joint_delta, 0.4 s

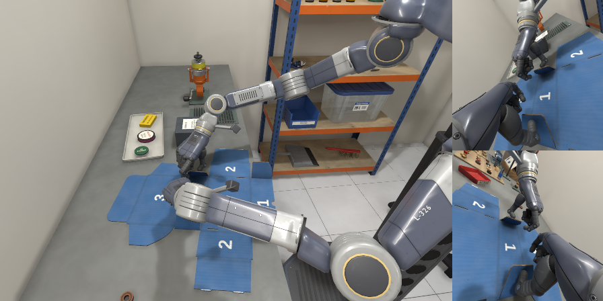R joints 26 55 -70 53 89 -48 -54, 625 -61 48, 10 18 -98, 49 85 21, 27, tips 19 18 107, 16 76 108, 6 44 74, -10 40 66, -21 39 60. L joints 24 50 -58 54 79 -53 -54, 625 63 48, 10 -18 -98, -49 85 -20, 28, tips 19 -17 106, 16 -76 107, 6 -44 74, -10 -40 66, -22 -39 59. Torso joints 608. Base. Camera 487 532 616, 4 -79 -61, -100 -6 1

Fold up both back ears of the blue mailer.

R454469521438510534446501t497498500i500500500m500500500r500500500l500500499 L457477517440515541448501t498502500m500500500r500499500l500500500 B500500500
